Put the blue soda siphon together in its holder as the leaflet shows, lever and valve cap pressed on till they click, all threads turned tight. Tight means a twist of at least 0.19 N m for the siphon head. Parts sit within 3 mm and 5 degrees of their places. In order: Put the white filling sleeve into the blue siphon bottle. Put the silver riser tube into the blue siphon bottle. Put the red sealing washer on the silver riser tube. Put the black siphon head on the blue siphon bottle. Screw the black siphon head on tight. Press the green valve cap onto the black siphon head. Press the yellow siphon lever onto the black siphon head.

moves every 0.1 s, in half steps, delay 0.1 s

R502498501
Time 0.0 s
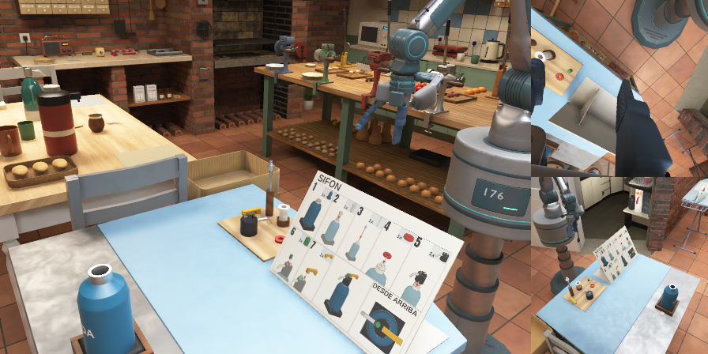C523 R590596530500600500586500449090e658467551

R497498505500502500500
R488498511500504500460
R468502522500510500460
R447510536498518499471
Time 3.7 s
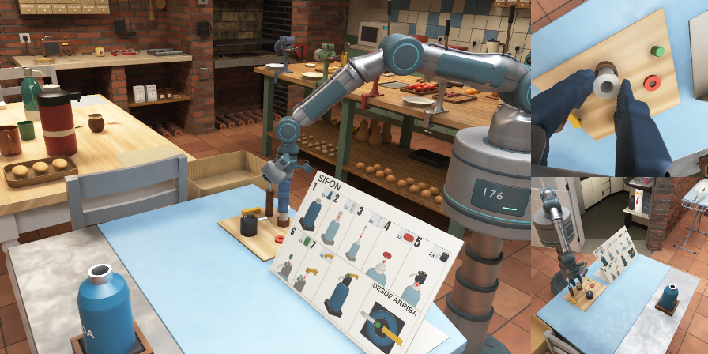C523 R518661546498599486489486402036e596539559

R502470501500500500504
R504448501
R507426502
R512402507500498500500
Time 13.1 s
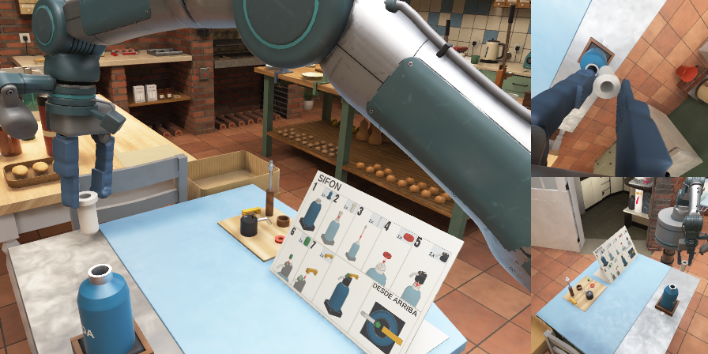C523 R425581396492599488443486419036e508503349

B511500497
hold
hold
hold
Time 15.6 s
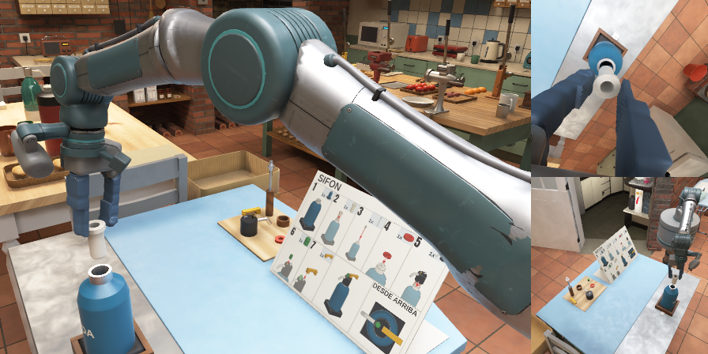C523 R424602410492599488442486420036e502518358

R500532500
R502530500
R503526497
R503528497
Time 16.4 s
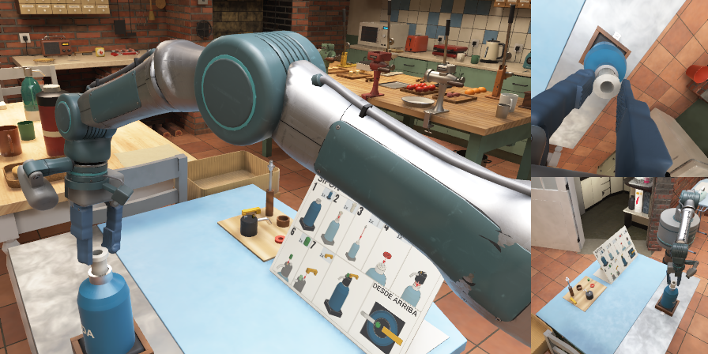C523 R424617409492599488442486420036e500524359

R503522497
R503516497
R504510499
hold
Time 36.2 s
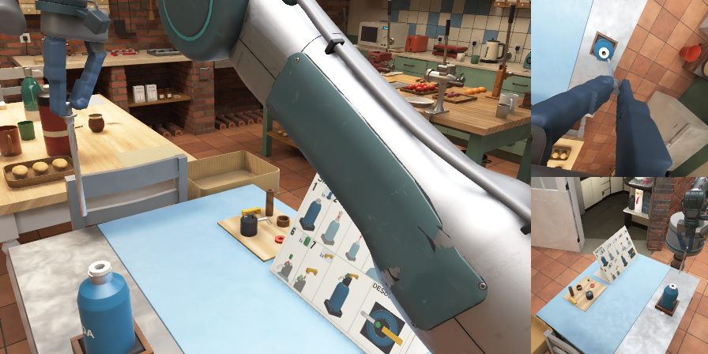C523 R423548410489599489429485431010e495502348

hold
hold
hold
hold
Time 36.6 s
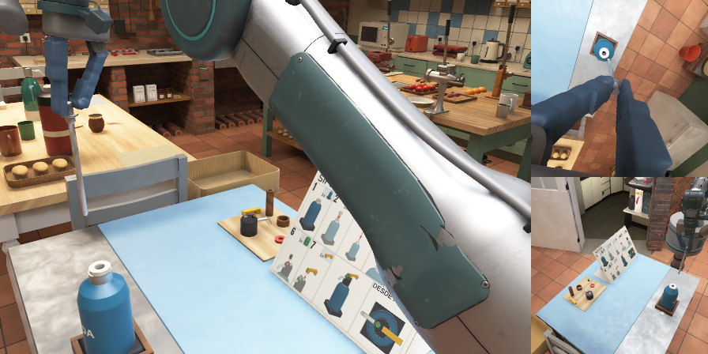C523 R423548410489599489429485431010e494502348

hold
R506510499
R506526501
R509550504
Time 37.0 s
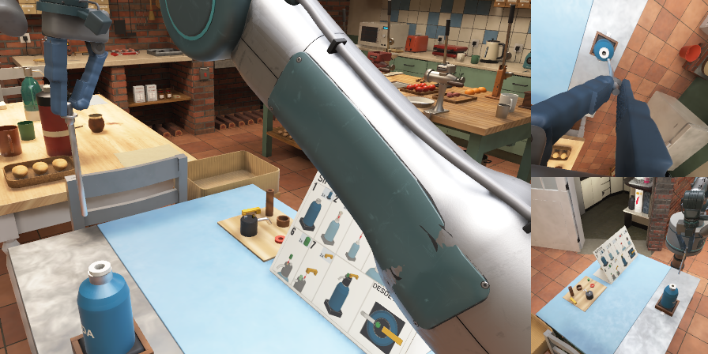C523 R423549410489599489429485431010e495502348

R512570505
R512582507
R512580505
R509560504
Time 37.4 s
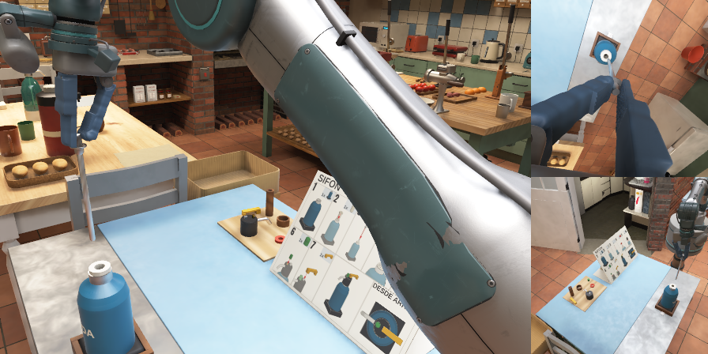C523 R425564411489599489429484431010e496500348

R506534501
R504512499
hold
hold
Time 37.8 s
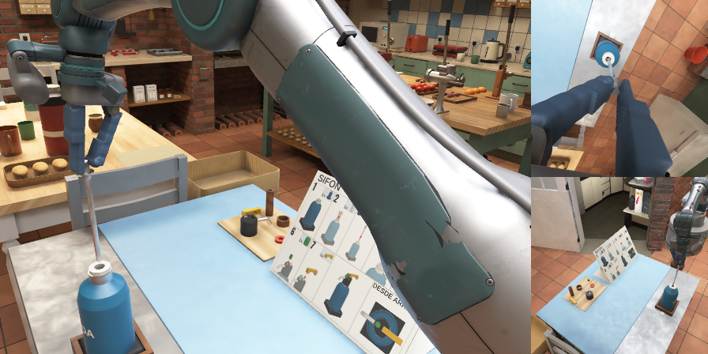C523 R425573412489599489429485431010e497500348

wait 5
R502506500
R502514500
R502524500
R504532499
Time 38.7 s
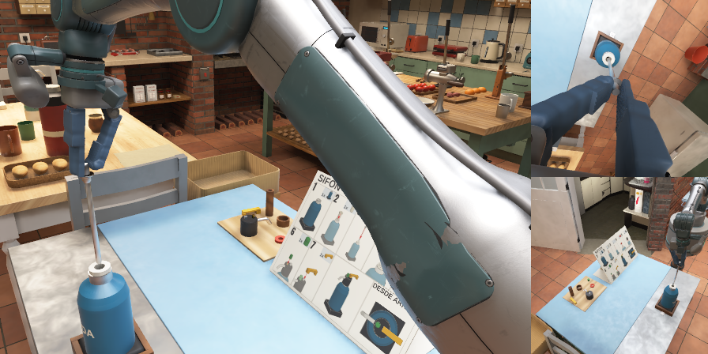C523 R425576412489599489429485431010e496501349

R504548499
R504562499
R502578500
R501588498
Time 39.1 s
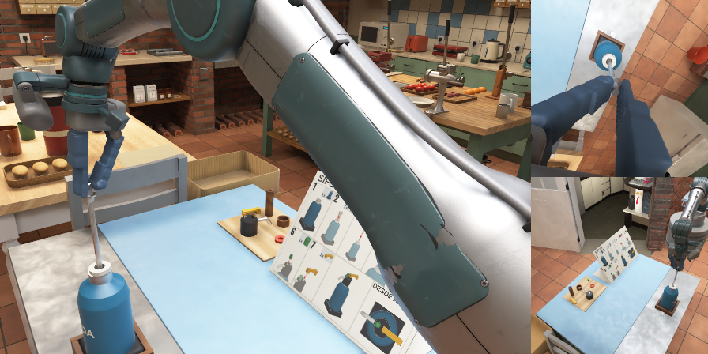C523 R425586412489599489429485431010e495503350

R503592497
R504588499
R504582499
R504572499
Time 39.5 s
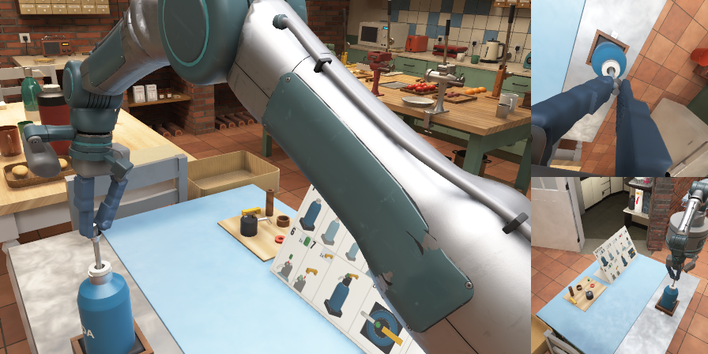C523 R425606412489599489430485431010e493509353

R502550500
R504532499
R503520497
R503514497
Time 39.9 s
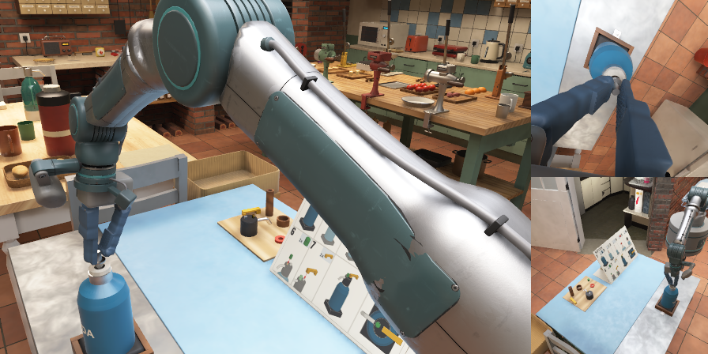C523 R425619412489599489430485431010e491514355

hold
hold
R502498500500500500512
hold
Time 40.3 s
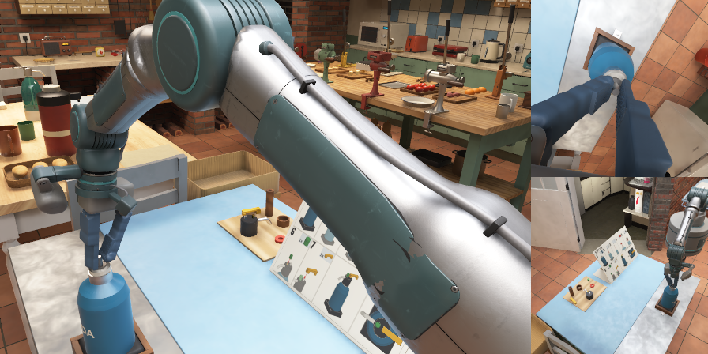C523 R425620412489599489430485431010e490515355

hold
hold
hold
hold
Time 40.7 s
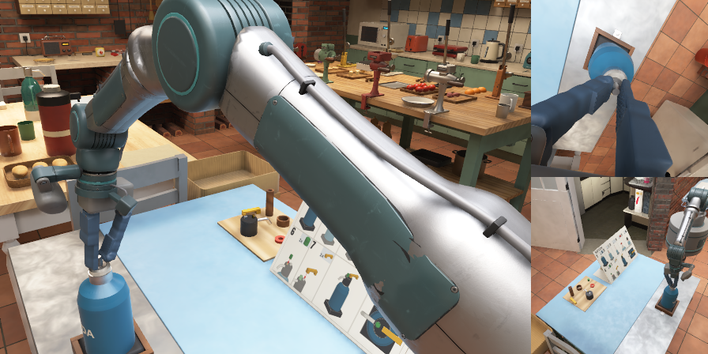C523 R425620412489599489429485431023e490515355

hold
hold
hold
R503490497
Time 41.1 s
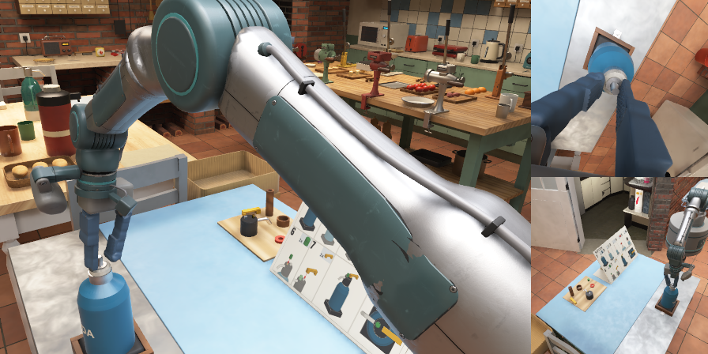C523 R425620412489599489430485431023e490515355

R501480496
R501462494
R501446489500502500518
R504430476500504500500
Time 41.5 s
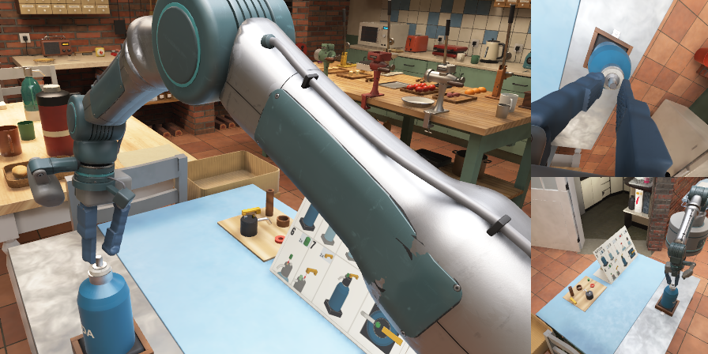C523 R424614411489599489429485431023e491511353

R505420462500506500500
R504420450500506500500
R505428445498506500500
R504446450498506500500
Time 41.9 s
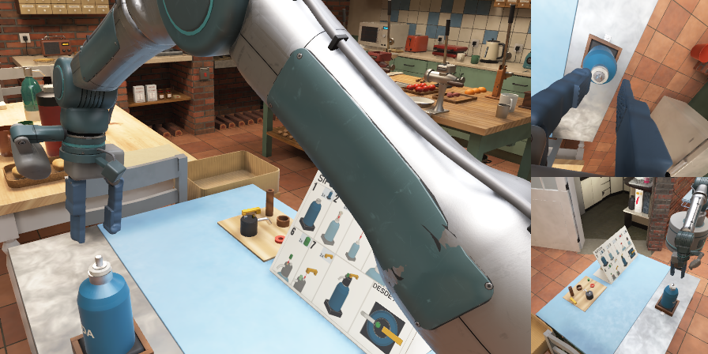C523 R425599403488599490427485434041e494501347

R505466462
R502488475
R501502487
R502504493
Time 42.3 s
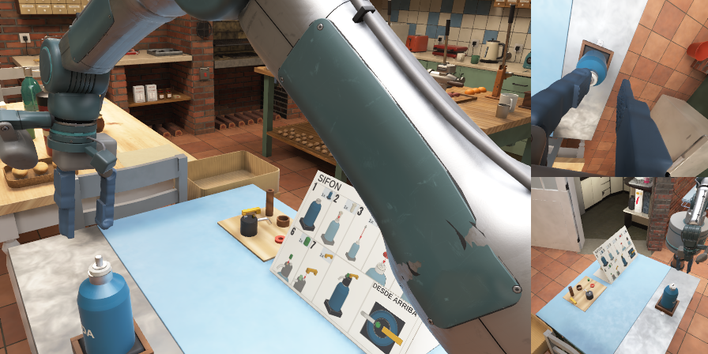C523 R425594396488599490425484436041e497494341

hold
hold
R504496499
hold
B497500501
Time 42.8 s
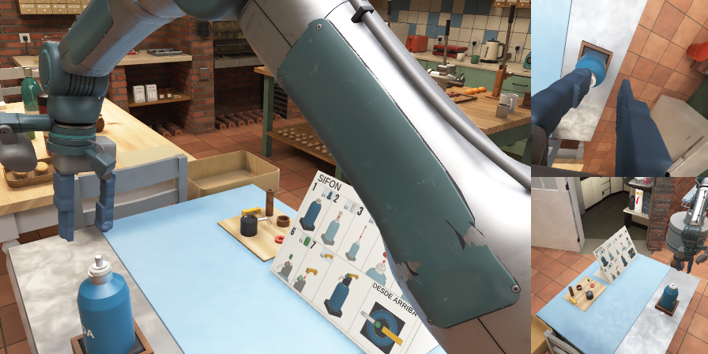C523 R425595396488599490425484436041e497494341

B491499502
B485499504
B478499506
B472498508
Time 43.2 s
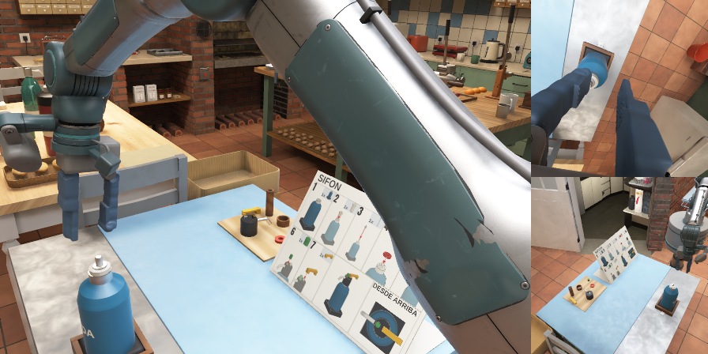C523 R428595397488599490426484435041e502494343

B466497509
B461497510
B455497512
B450497514
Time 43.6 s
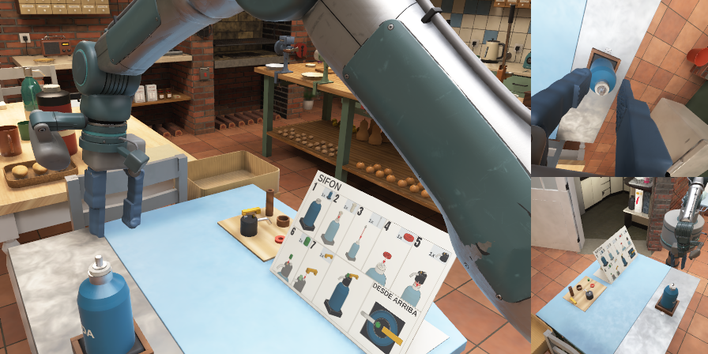C523 R437595400489599489427484433041e511494347

B445496515
B441495516
B438495517
B435495517
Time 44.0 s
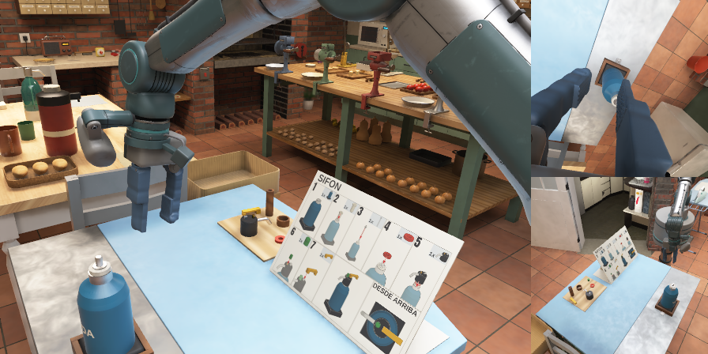C523 R455595405489599489431484430041e534494358

B432495518
B429494519
B427494520
B426494520
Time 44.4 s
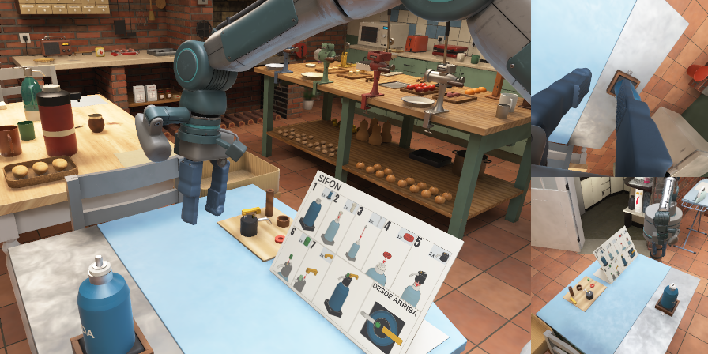C523 R476595413490599488435484426041e557494371

B426494520
B427494520
B427495520
B428495519
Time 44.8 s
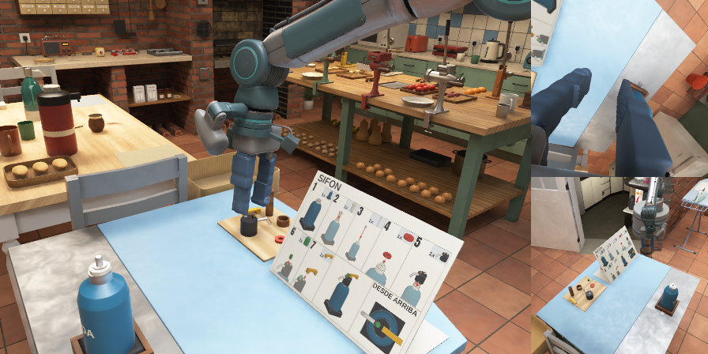C523 R496595423490599488439484422041e580494385

B430494519
B432494518
B434495518
B438496517
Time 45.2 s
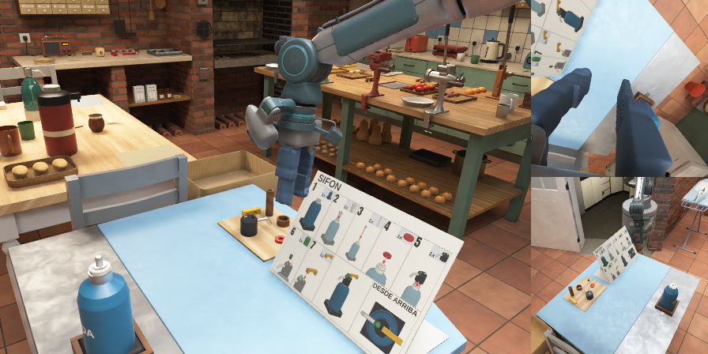C523 R516595433491599487444484419041e601494400

B442496516
B446496514
B451496513
B456496512
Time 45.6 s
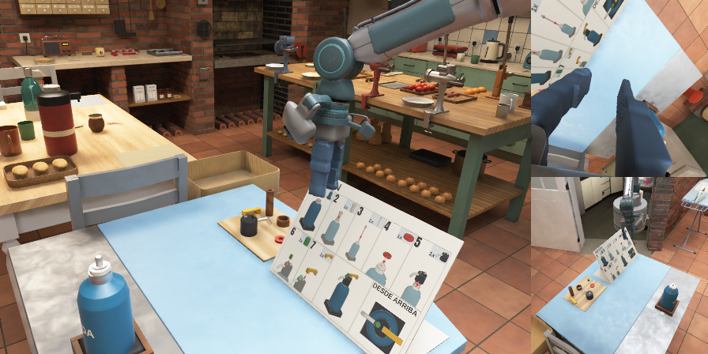C523 R530595441492599487447484417041e614494409

B462497510
B467498509
B473498507
B479499506
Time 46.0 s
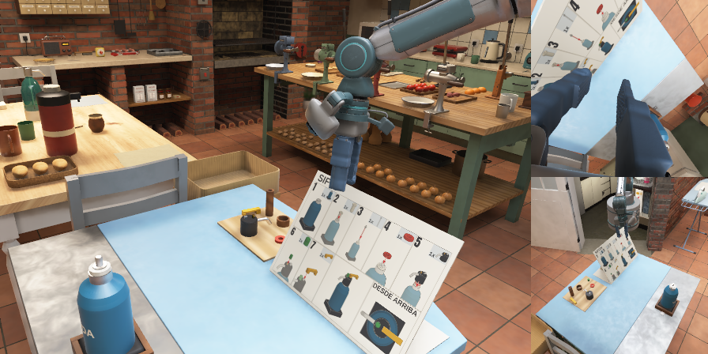C523 R540595448492599486450484415041e625494419

B486499504
B492499502
B497498501
B496495502
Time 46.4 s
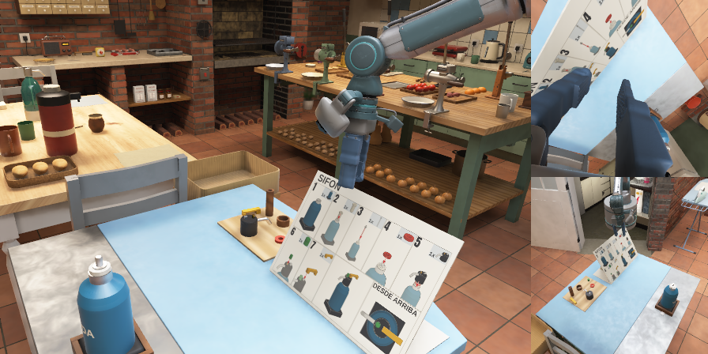C523 R544595451492599486451484414041e630494423

B492488504
B487480507
B483472509
B478466511
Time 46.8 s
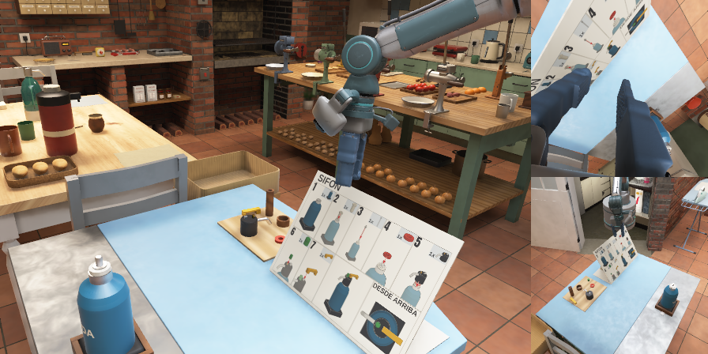C523 R543594454492599486452484414041e629494428

B474460512
B471455514
B469451516
B466447517
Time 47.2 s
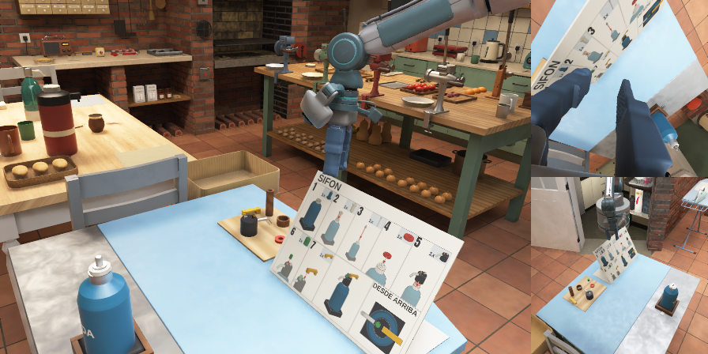C523 R536595470493599486456484412041e623494450

B464443518
B463441518
B462440519
B461440519
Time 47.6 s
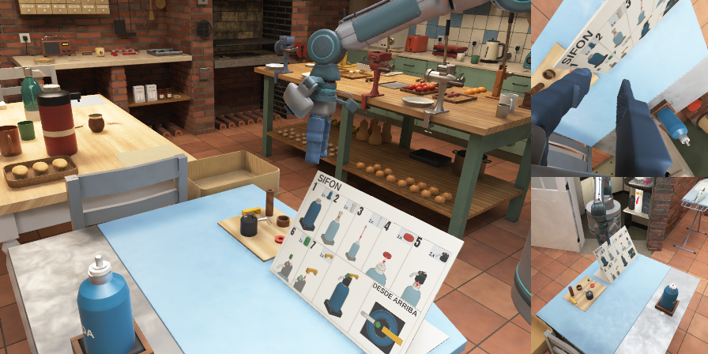C523 R529595487494599486460484410041e617494468

B462441519
B463442518
B465444518
B467448517
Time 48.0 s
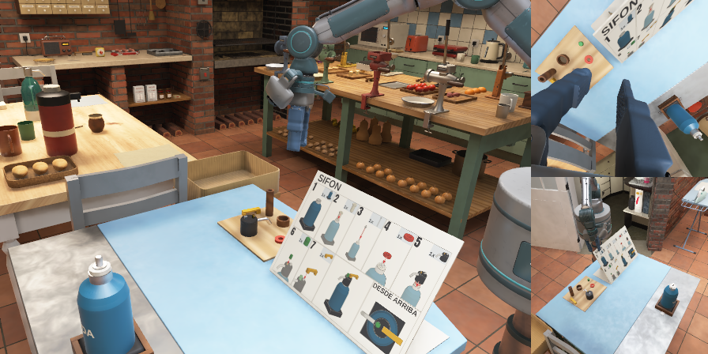C523 R519595507494599485465484408041e608494493

B470453515
B473457513
B476463512
B480469510
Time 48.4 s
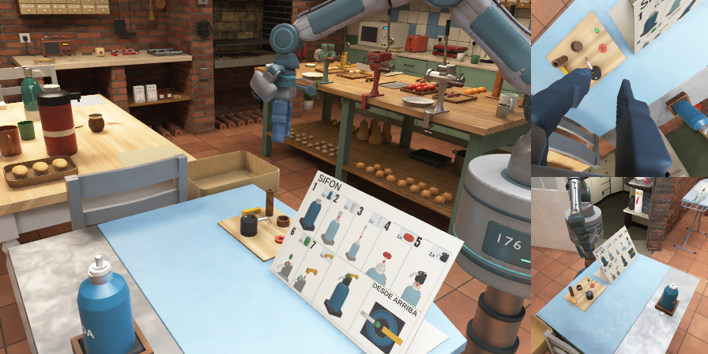C523 R509595522495599485469484406041e599494512

B484476508
B489483505
B494490503
hold
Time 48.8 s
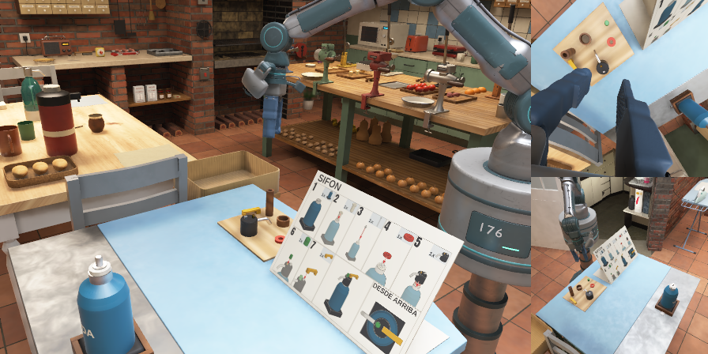C523 R504595531496599485472484405041e594494523

hold
hold
R503498503
hold
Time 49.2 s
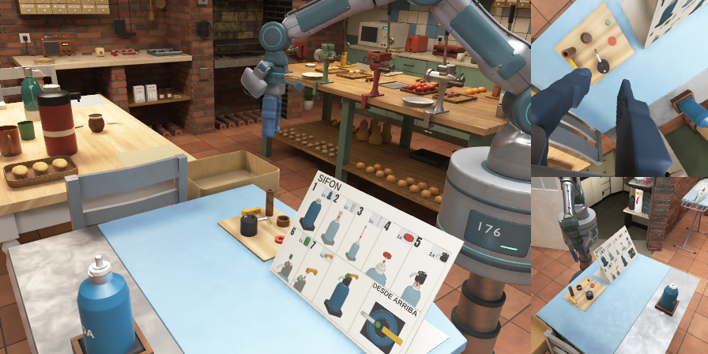C523 R504594530496599485472484405041e594494523

hold
hold
R506508499
R508522498
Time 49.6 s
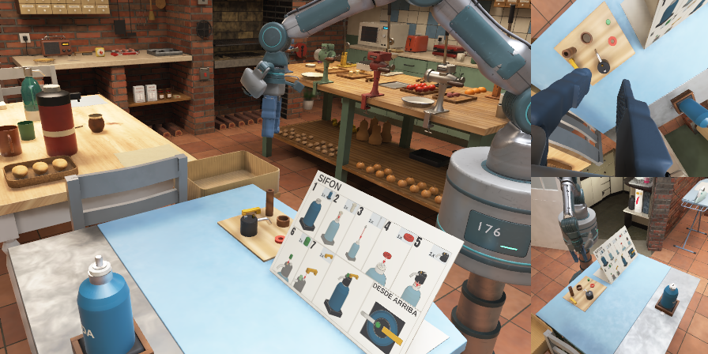C523 R504595531496599485472484405041e594494523

R511544493500502500500
R512566491
R515590486500504500500
R519604485500506500500
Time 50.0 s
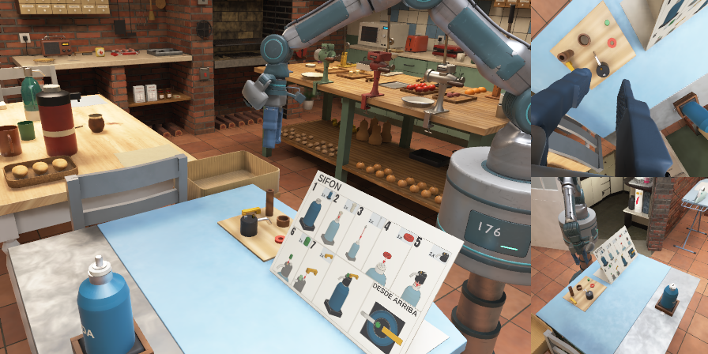C523 R505607529496599485471484406041e590498523

R521610485500506502500
R521612485500506502500
R520614483500506502500
R518614483500506500500
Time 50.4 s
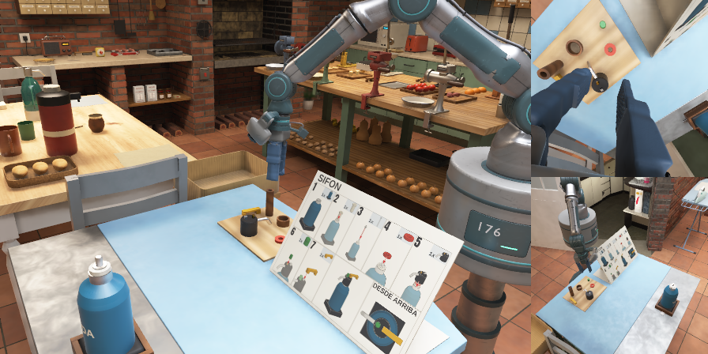C523 R509632526495599485466484407041e584507523

R519614485500504500500
R517610487500504502500
R516594488500504502500
R512576491500504502500
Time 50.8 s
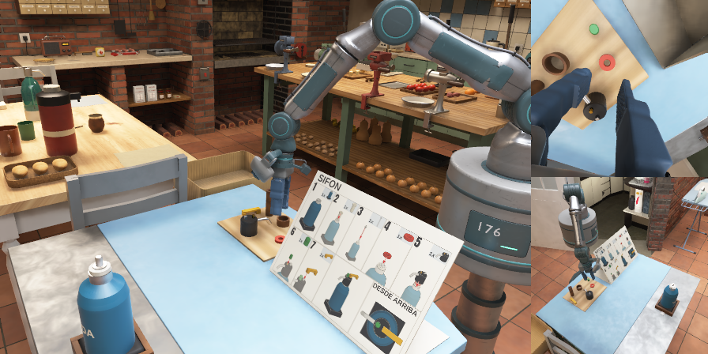C523 R512654522495599485464484408041e578517523

R507550494
R506530499
R504510499
hold
